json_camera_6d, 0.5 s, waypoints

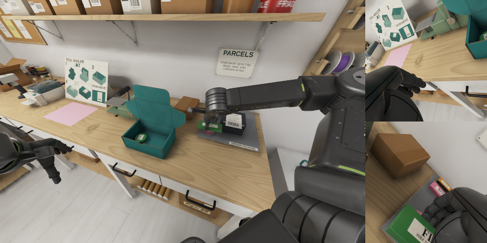R 110 13 549, 0 76 65, 21 -64 74, 37, tips 13 13 105, 18 62 105, 4 62 106, -10 62 102, -23 58 92. L -337 118 341, 0 77 64, 41 59 -70, 81, tips 13 10 103, 18 -89 104, 3 -90 105, -11 -90 102, -24 -88 86. Base. Head -24 40. Camera 1346, 0 -76 -65
{"right": {"position": [0.110, 0.013, 0.549], "rotation": [-0.977, -0.140, 0.159, 0.212, -0.636, 0.742], "gripper": 0.037, "thumb": [0.013, 0.013, 0.105], "index": [0.018, 0.062, 0.105], "middle": [0.004, 0.062, 0.106], "ring": [-0.010, 0.062, 0.102], "little": [-0.023, 0.058, 0.092]}, "left": {"position": [-0.337, 0.118, 0.341], "rotation": [0.913, -0.263, 0.313, 0.408, 0.588, -0.698], "gripper": 0.081, "thumb": [0.013, 0.010, 0.103], "index": [0.018, -0.089, 0.104], "middle": [0.003, -0.090, 0.105], "ring": [-0.011, -0.090, 0.102], "little": [-0.024, -0.088, 0.086]}, "base": [0.000, 0.000, 0.000], "head": [-0.420, 0.700]}

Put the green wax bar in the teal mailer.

{"right": {"position": [-0.007, 0.061, 0.495], "rotation": [-0.961, -0.177, 0.214, 0.277, -0.621, 0.733], "gripper": 0.022, "thumb": [0.013, 0.032, 0.101], "index": [0.018, 0.053, 0.103], "middle": [0.003, 0.055, 0.104], "ring": [-0.010, 0.060, 0.102], "little": [-0.023, 0.058, 0.092]}, "left": {"position": [-0.337, 0.118, 0.341], "rotation": [0.913, -0.263, 0.312, 0.408, 0.588, -0.698], "gripper": 0.081, "thumb": [0.013, 0.010, 0.103], "index": [0.018, -0.089, 0.104], "middle": [0.003, -0.090, 0.105], "ring": [-0.011, -0.090, 0.102], "little": [-0.024, -0.088, 0.086]}, "base": [0.000, 0.000, 0.001], "head": [-0.418, 0.700]}
